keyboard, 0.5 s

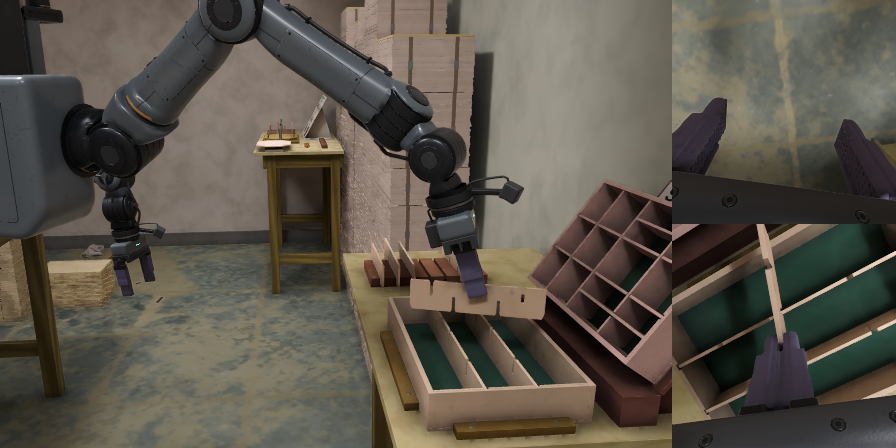R 208 319 814, 30 95 -7, -23 0 -97, 3. L -523 544 1429, 14 99 -3, -23 1 -97, 94. Base. Camera 1291, 0 26 97, 100 1 0

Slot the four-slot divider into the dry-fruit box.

R> d3 f20 s83 q16 x3
